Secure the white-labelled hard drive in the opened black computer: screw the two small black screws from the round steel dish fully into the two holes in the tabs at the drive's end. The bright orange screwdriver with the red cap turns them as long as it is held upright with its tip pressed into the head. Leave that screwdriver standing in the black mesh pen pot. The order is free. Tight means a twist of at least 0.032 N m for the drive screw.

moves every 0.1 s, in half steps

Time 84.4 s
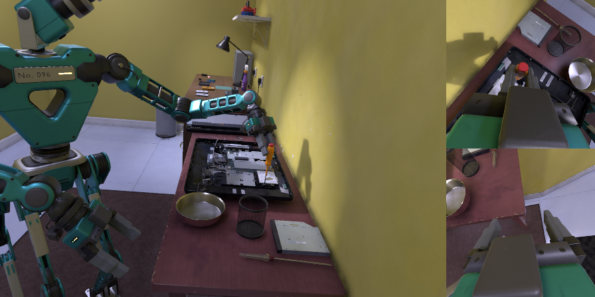C522 R461618376574567506503506400094e353552364 L550600485532569435410500456023e467583544

L497512503504522501500
L499512502504512501500
hold
hold
hold
hold
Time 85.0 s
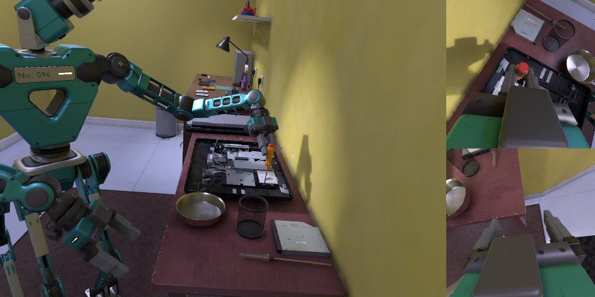C522 R461618376574567506503506400094e353552364 L550600485523569432405500468023e469581543

L500504500
L500498500
L501494498502492501500
L501494498502482501500
L502494500500472500500
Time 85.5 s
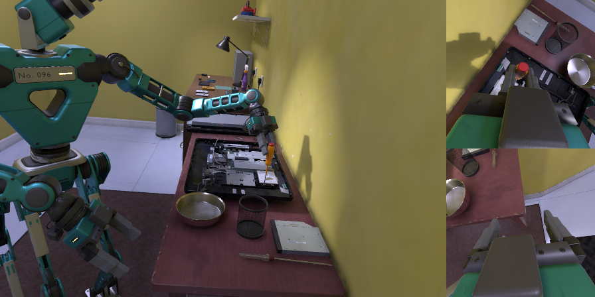C522 R461618377574567506503506400094e353552364 L550599485529571436409500459023e468581543

L504496499500464500500
L504496499500450500500
L506496501500436500500
L505496503500422500500e483528490
L505498505500412500500
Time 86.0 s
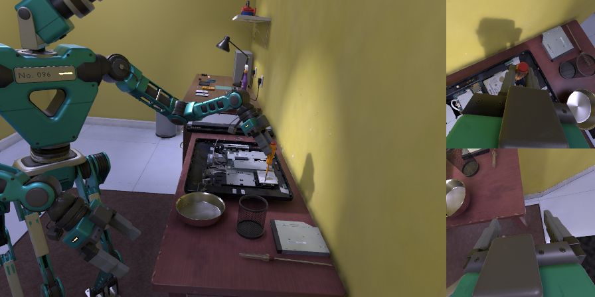C522 R461618376574567506503506400094e353552364 L551598485560571464448501415023e463587545

L504498507500404500500
L502498510498398500500
L500500508500400498500
L498502509500408498500
L497500507500420500500
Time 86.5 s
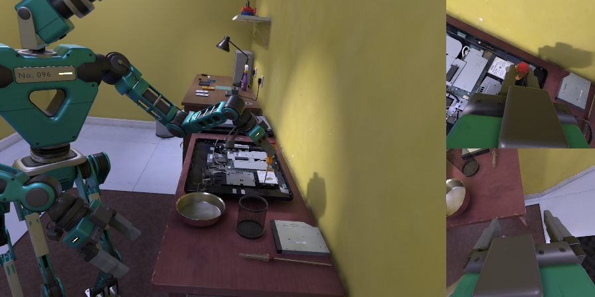C522 R461618376574567506503506400094e353552364 L551598487566571524535499406023e467592523

L497500505500432500500
L499502504502446500500
L499502504502456500500
L499502502500466500500
L498500500500474500500
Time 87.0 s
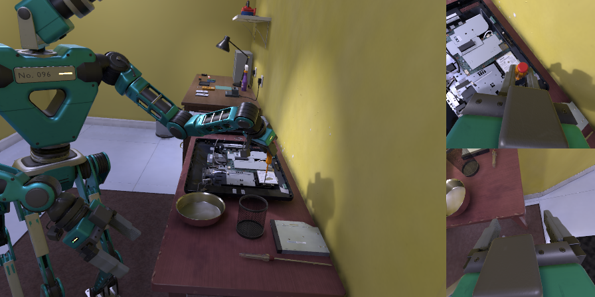C522 R461618376574567506503506400094e353552364 L551599488550571550570500429023e471586505

L500500500500486500500
L500500500500496500500
hold
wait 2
L500504500
L500508500
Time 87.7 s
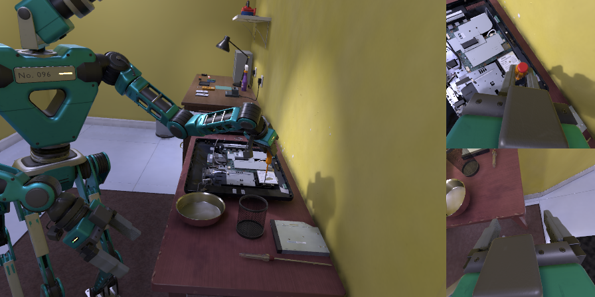C522 R461618377574567506503506400094e353552364 L551599488547571553575500434023e471585503

L502508501
L503506503
L500508502500508500500
L500510500500518500500
L500512498500526500500
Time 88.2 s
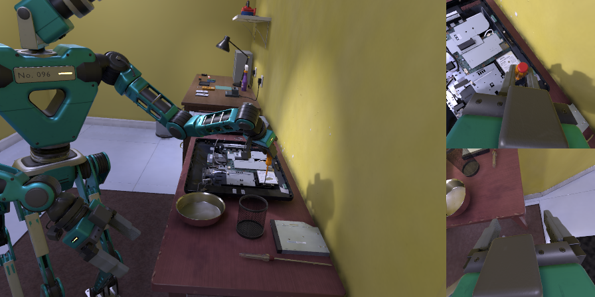C522 R461618377574567506503506400094e353552364 L551600488550571550570500429023e471587505

L499512496500532500500
L501512496500540502500
L501512496500550502500
L499510494499560502500
L499510494501570504500e482512589
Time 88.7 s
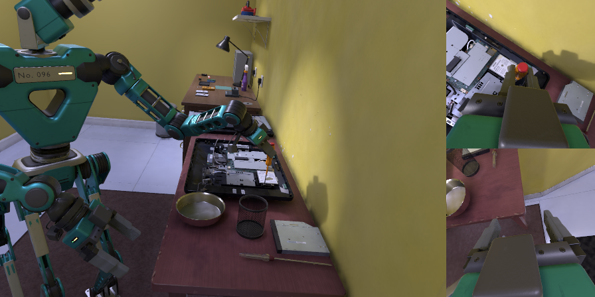C522 R461618377574567506503506400094e353552364 L551600487567570525535499406023e466593520

L498510492501580504500e482500599
L499508494501586504500
L499508494503590503500
L497508495502592501500
L495510495502590501500
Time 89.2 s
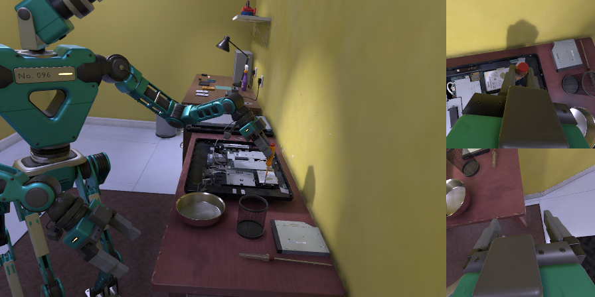C522 R461618377574567506503506400094e353552363 L551600486564570468456500410023e462589545

L495510497502584501500
L496510499502572501500e517474504
L494510499502560501500
L494510501502546501500
L496512501502536501500
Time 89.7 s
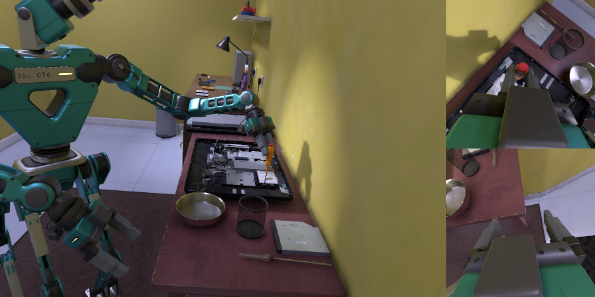C522 R461618376574567506503506400094e353552363 L550600485534569436412500453023e466582548

L496512501504528501500
L498510500504522501500
L498504500
L500498498
L501494498504492501500
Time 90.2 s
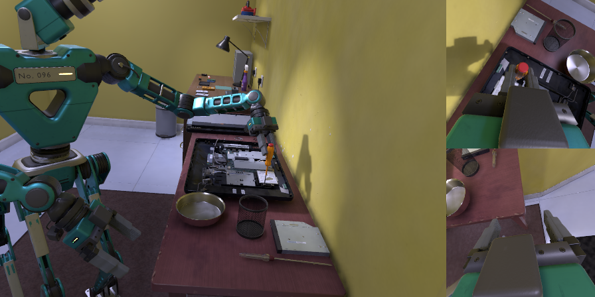C522 R461619377574567506503506400094e353552363 L550600485523570432405500468023e469579545

L501494498502482501500
L501496498500472500500
L504496499500462500500
L506496501500448500500
L507496503500436500500
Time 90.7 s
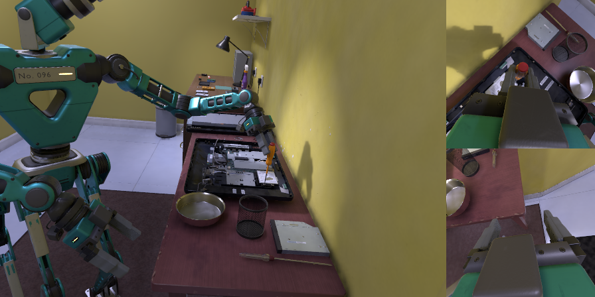C522 R461618377574567506503506400094e353552363 L551599485543571445421501439023e465582549

L505496503498424500500e488522493
L503498503498414500500
L504498507500406500500
L502498510500400500500
L500500508500402498500
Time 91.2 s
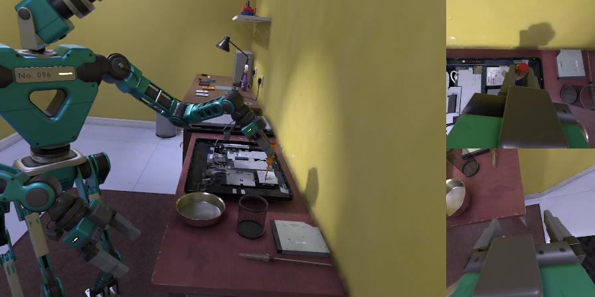C522 R461618377574567506503506400094e353552364 L551598486570571494491500400023e466588538

L500500508500408498500
L497500507500420500500
L497500505500430500500
L499502504502444500500
L499502502502456500500
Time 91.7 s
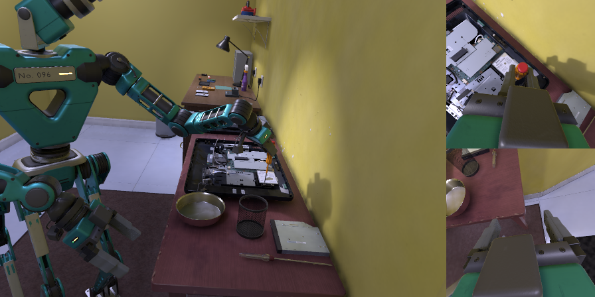C522 R461618376574567506503506400094e353552364 L551598488559571539556500417023e471587513

L499502502500466500500
L499500502500474500500
L500500502500484500500
L500500500
hold
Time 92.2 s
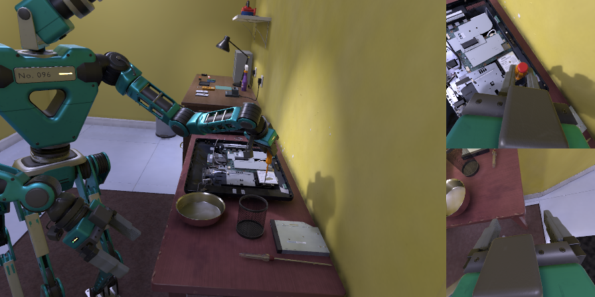C522 R461618376574567506503506400094e353552364 L551599488547571553575500434023e473584505

hold
hold
L500504500
L500506500
L500506502
L503506503
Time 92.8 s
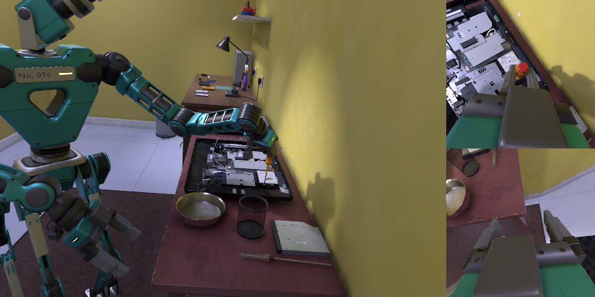C522 R461618377574567506503506400094e353552364 L551600488547571553575500434023e472584505

L502508501500508500500
L500512498500518500500
L500510498500526500500
L499512496500534500500
L499512496500542502500
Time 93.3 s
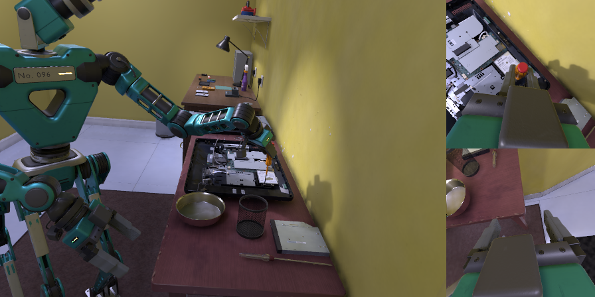C522 R461618376574567506503506400094e353552364 L551600488557570543561499421023e470588512

L499510496500550502500
L501510496499560504500e484512580
L499510494501570504500e483504592
L499510494501578504500
L499508494501586504500
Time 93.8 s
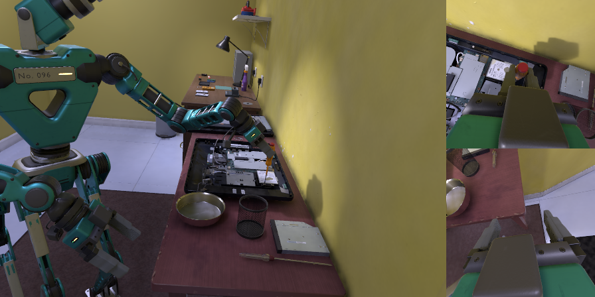C522 R461618377574567506503506400094e353552363 L551600487572570504506499400023e466590535

L499508494503590503500
L497508495503590503500
L495510495503590503500
L493510497502584501500
L494510499502572501500
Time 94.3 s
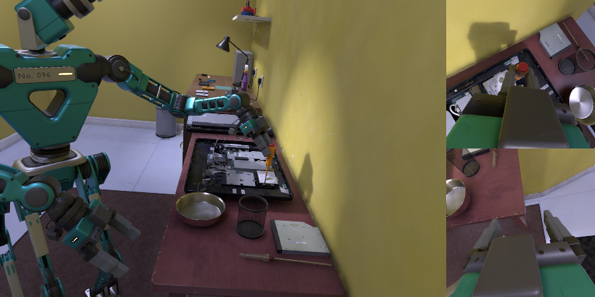C522 R461618377574567506503506400094e353552363 L550600486551570450430500429023e463581553

L494512501502560501500
L494512501504548501500
L496512501504536501500
L497512503505528503500
L497510503504522501500
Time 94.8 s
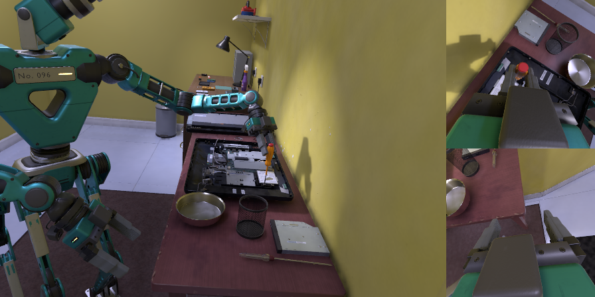C522 R461618376574567506503506400094e353552363 L550600485527569433407500463023e468578548

L498504500504512501500
L500498500505502503500
L501494498504492501500
L501494498502482501500
L501494498500472500500
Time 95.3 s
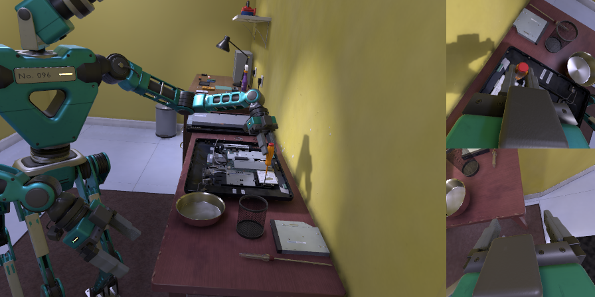C522 R461618377574567506503506400094e353552363 L550599485527571435408500461023e469577548

L504498499500462500500
L504496501500448500500
L507496503500436500500e484512512
L505496503500426500500
L505496503498420500500
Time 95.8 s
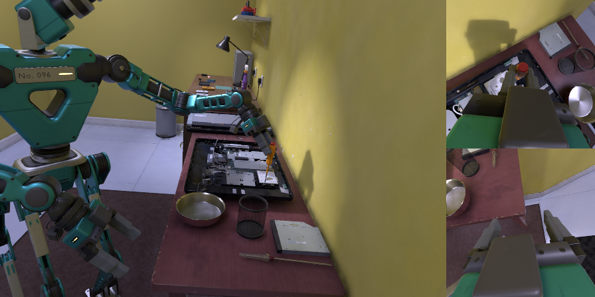C522 R461618376574567506503506400094e353552363 L551598485556571458440501420023e465580552

L503498505498412500500
L502500508500404500500
L500500508500404500500
L497500507500408498500
L497500507500416498500
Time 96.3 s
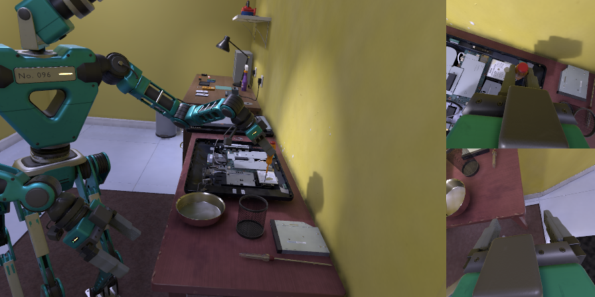C522 R461618377574567506503506400094e353552364 L551598487569571515522500403023e469587531

L499500504502428500500
L499502504502440500500
L499502502500452500500
L499502502500464500500
L499500502500472500500
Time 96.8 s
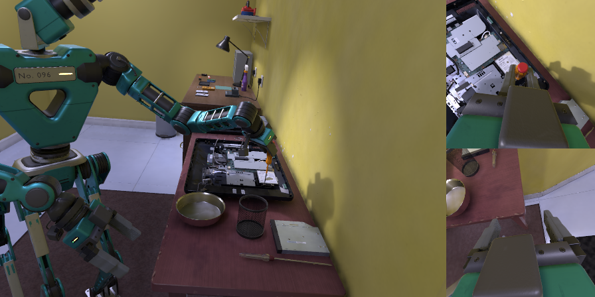C522 R461618376574567506503506400094e353552363 L551599488551571549569500428023e473584510

L498500500500482500500
L500500500
hold
hold
hold
L500504500
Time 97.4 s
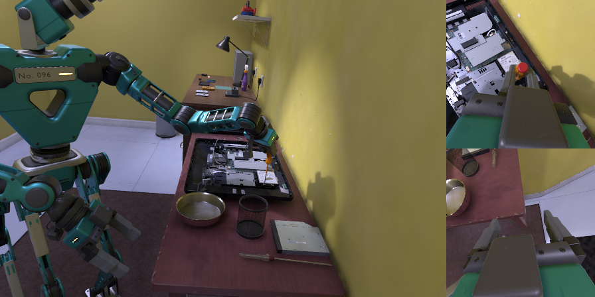C522 R461618376574567506503506400094e353552363 L551599488547571553575500434023e474582507

L500506500
L500508502
L501506504
L500508502500510500500
L500512500500520500500
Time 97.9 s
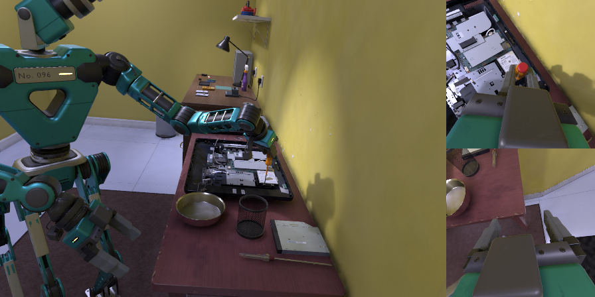C522 R461618376574567506503506400094e353552364 L551600488549571551573500431023e473583508

L500512498500526500500
L499512496500532502500
L499512496500542502500
L499512496500552502500
L499512494501562504500
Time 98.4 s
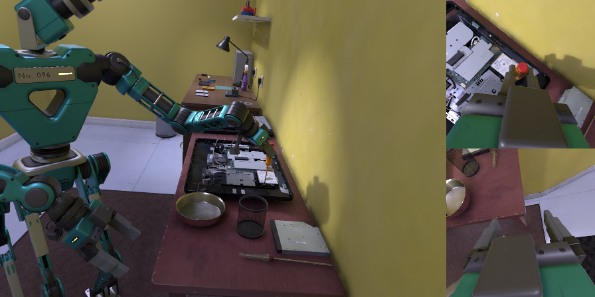C522 R461618377574567506503506400094e353552364 L551600488565570531545499410023e470588522

L499510494501570504500
L499510494501578504500e481484601
L499510494501584506500
L499510494503588503500
L497508495503590503500
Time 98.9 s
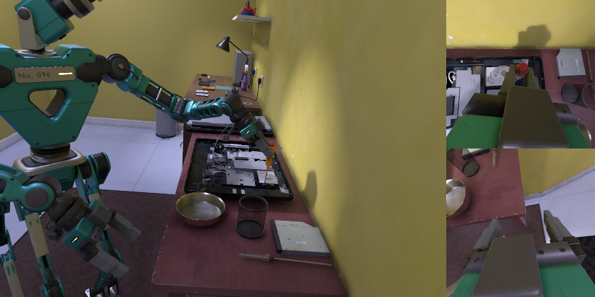C522 R461618377574567506503506400094e353552364 L551600486569570480472500404023e465583548

L497510497503586503500
L496510499502582501500e503472522
L494510499502572501500
L494512501502560501500
L496512501504548501500
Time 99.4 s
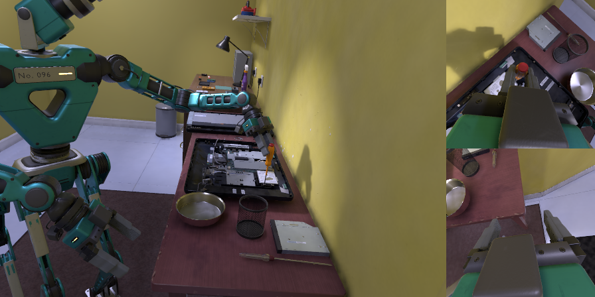C522 R461618376574567506503506400094e353552364 L550600486539569439416500446023e466576554

L496512501504536501500
L497512503504528501500
L497512503504522501500
L498506500504512501500
L500498500
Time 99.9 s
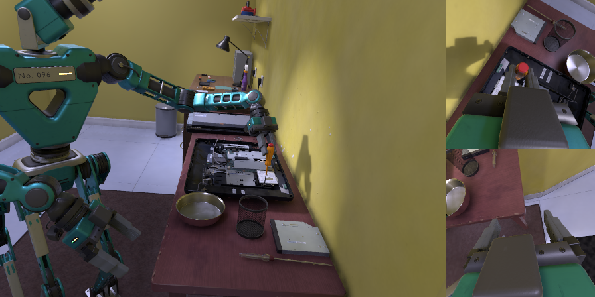C522 R461618376574567506503506400094e353552364 L550600485524570432405500468023e469575549

L501496498502494501500
L501494498502482501500
L501494498500472500500
L502496500500464500500
L504498501500450500500
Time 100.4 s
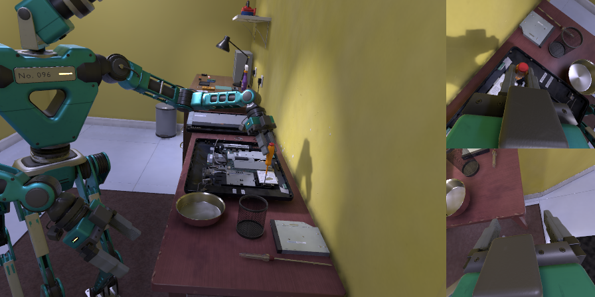C522 R461618377574567506503506400094e353552364 L550599485533571438412500453023e467575553

L507496503500438500500
L507496503500428500500
L505496503498422500500
L503496503498416500500
L501498506500408500500
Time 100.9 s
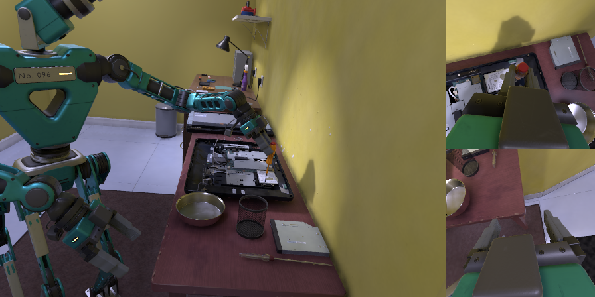C522 R461618376574567506503506400094e353552363 L551598486564571471458500409023e467578551

L500500508500406500500
L497500507500408498500
L497502507500414498500
L497502505500424500500
L497502505500438500500
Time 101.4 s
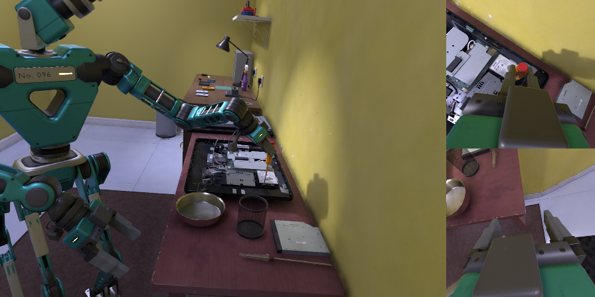C522 R461618376574567506503506400094e353552364 L551598487563571533546500411023e473584523

L499500502500450500500
L499500502500460500500
L500502502502470500500
L500502502502480500500
hold
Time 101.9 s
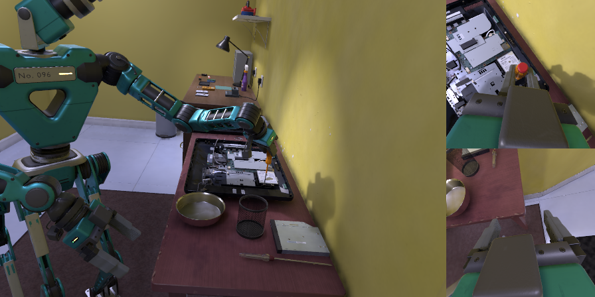C522 R461618376574567506503506400094e353552364 L551599488548570552573500432023e475581509

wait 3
L500500500
hold
hold
L500504500
L500506500500498500500
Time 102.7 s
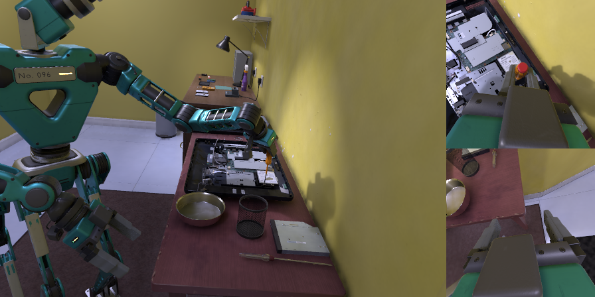C522 R461618377574567506503506400094e353552364 L550599488547570553575500434023e475581509

L500506502
L502506501500502500500
L500508502500510500500
L500510500500518500500
L500512498500528500500
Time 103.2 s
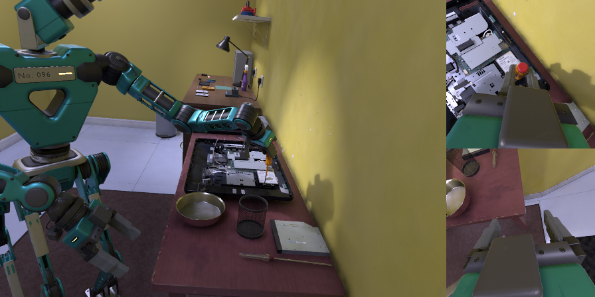C522 R461618377574567506503506400094e353552364 L551600488552570548568500427023e474583512

L499512496500534502500
L499512496500542502500
L499510496501552504500
L499510496499562504500
L499510494501572504500e482490599
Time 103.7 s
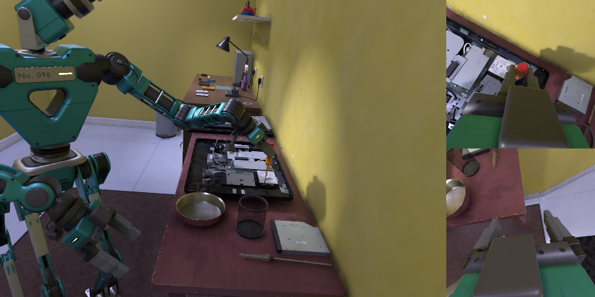C522 R461618377574567506503506400094e353552364 L551600487569570518526499403023e470586529

L499510494501578504500
L499508494501584504500
L499508494503588503500
L499508496503588503500
L497508497502582501500
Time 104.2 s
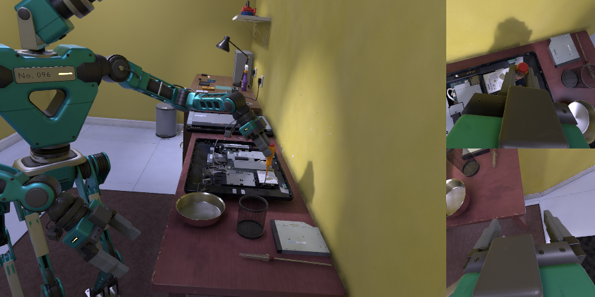C522 R461618376574567506503506400094e353552363 L551600486561570463448499414023e465576555

L496510499502576501500
L496510499502568501500
L494512501502560501500
L494512501502548500500
L497512503504538501500
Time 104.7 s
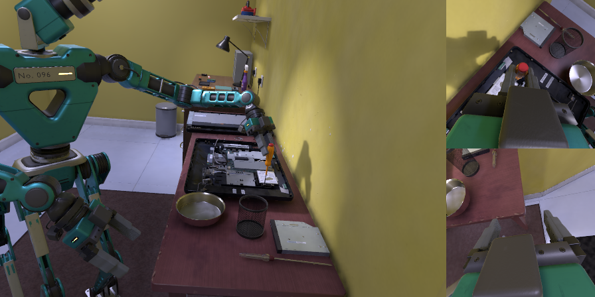C522 R461618377574567506503506400094e353552364 L550600486533569436411500455023e467572555

L497512503504530501500
L497512503504522501500
L498506500504514501500
L500500500
L501496498504494501500
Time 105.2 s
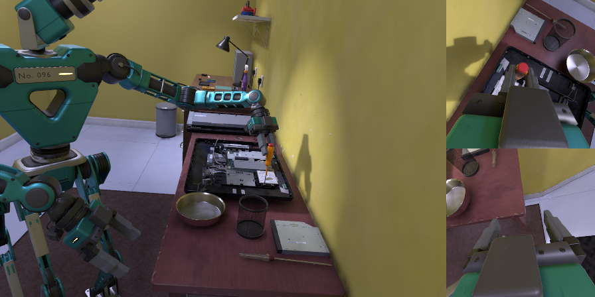C522 R461619376574567506503506400094e353552364 L550600485523570432405500468023e470572551

L501494498502482501500
L501494498500470500500
L503494497500458500500
L503494497500444500500e481514517
L506492501500430500500e482542494
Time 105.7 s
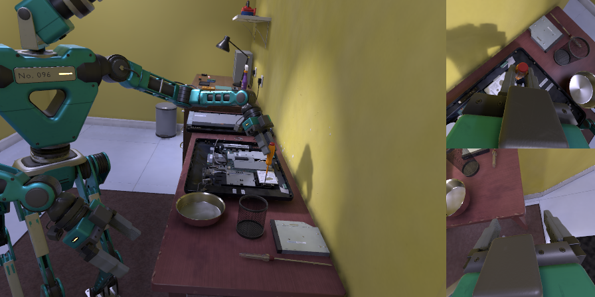C522 R461618376574567506503506400094e353552363 L550598485547571448426500433023e466572556

L507496504498420500500e493542477
L506498507500414500500
L501498506500410500500
L499500506500404500500
L498502509500398498500
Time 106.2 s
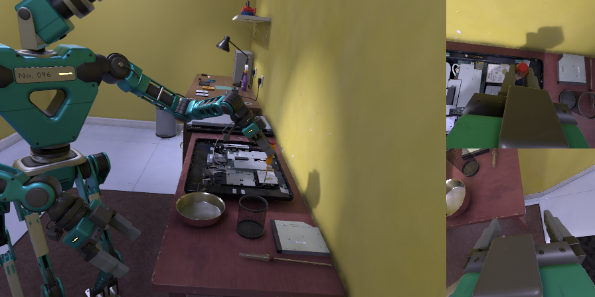C522 R461618376574567506503506400094e353552364 L551598486570571501502500400023e468583542

L498502509500402498500
L497502507500412500500
L497502505500428500500
L499502502502444500500
L499500502502456500500
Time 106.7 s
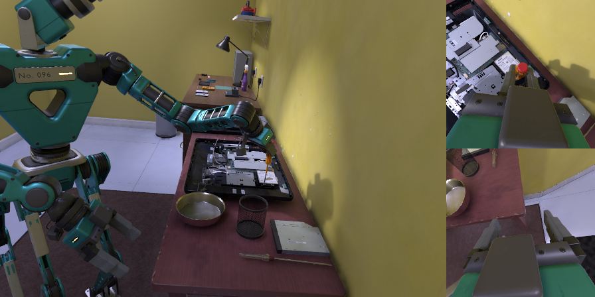C522 R461618376574567506503506400094e353552364 L550599488553571547567500426023e473584514

L499500502500468500500
L500502500500482500500
hold
L500500500
hold
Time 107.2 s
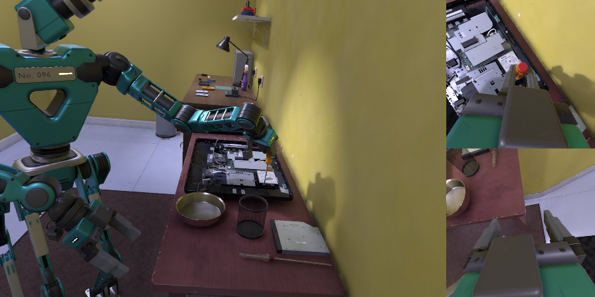C522 R461618376574567506503506400094e353552364 L550599488547570553575500434023e474582508

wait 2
L500502500
L500506500
L500508502
L502506501500502500500
L500508502500510500500
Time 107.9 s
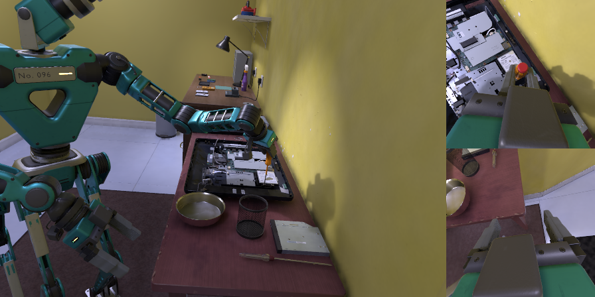C522 R461618377574567506503506400094e353552364 L550600488547571553575500433023e474582508

L500510500500518500500
L500512498500526500500
L499512496500534502500
L499512496500544502500
L499512496501552504500
